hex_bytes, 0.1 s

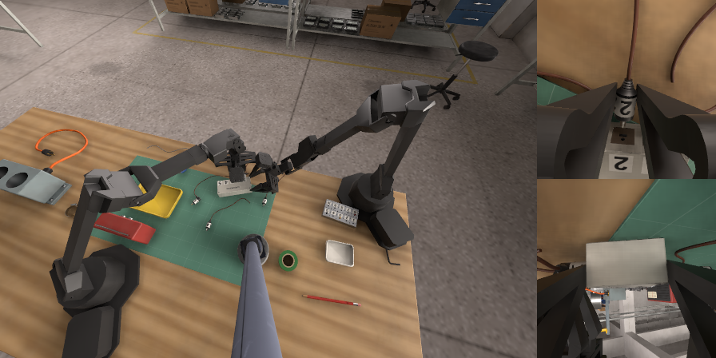R -68 620 335, -83 55 -12, 14 0 -99, 55. L -126 629 388, -5 100 -2, 99 6 16, 14. Camera 649, 0 87 49, 100 0 0

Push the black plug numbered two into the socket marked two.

8008008008008008004F97F77F682D8097FA7DEF0A
